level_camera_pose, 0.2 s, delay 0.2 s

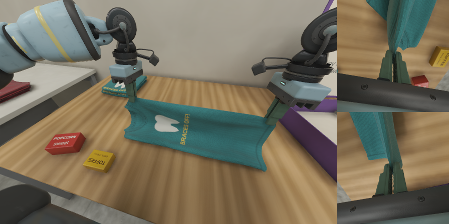R 296 235 228, -3 99 -12, 25 13 96, 5. L -130 236 339, -3 99 -12, -24 -13 -96, 5. Base. Head 15 42. Camera 359, 0 67 74, 100 0 0
R574559307497599488525513596005 L468559335497599488476487404005 B500500500 E500500

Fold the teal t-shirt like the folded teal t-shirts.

R576567313496598482525519595006 L469567340495598481476481405006
